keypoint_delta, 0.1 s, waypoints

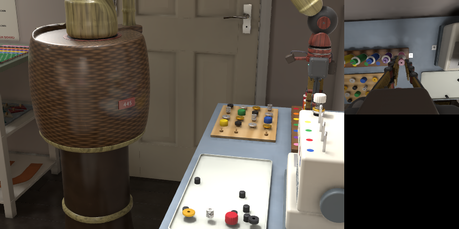R 421 479 1333, 0 100 0, -24 -1 -97, 18. Base. Camera 608, 0 34 94, 100 1 0

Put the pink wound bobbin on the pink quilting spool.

R500510500499500496501500504 B500501500
